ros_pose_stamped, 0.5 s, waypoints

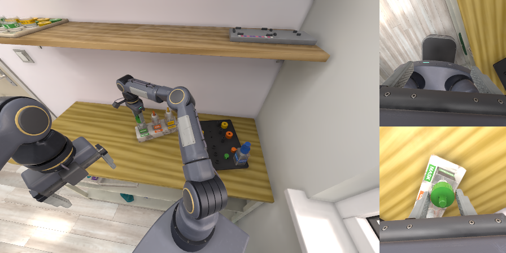R 613 -370 158, 0 0 -100, 100 -7 0, 49. L 308 -25 369, 0 0 -100, 0 -100 0, 110. Base. Head -54 47. Camera 20 -66 730, 40 -55 -74, -81 -59 0
right_pose: {position: {x: 0.6135, y: -0.3703, z: 0.1575}, orientation: {x: -0.731, y: -0.683, z: 0.000, w: 0.002}}
right_gripper: {position: 0.0493}
left_pose: {position: {x: 0.3081, y: -0.0252, z: 0.3686}, orientation: {x: -1.000, y: 0.000, z: 0.001, w: 0.001}}
left_gripper: {position: 0.1100}
base: {forward: 0.0000, left: 0.0000, turn_left: 0.000}
head: {pan: -0.941, tilt: 0.827}

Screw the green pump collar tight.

right_pose: {position: {x: 0.6135, y: -0.3704, z: 0.1575}, orientation: {x: -0.453, y: -0.891, z: 0.000, w: 0.002}}
left_pose: {position: {x: 0.3079, y: -0.0250, z: 0.3686}, orientation: {x: -1.000, y: 0.000, z: 0.000, w: 0.000}}
base: {forward: -0.0001, left: -0.0002, turn_left: 0.000}
head: {pan: -0.939, tilt: 0.827}
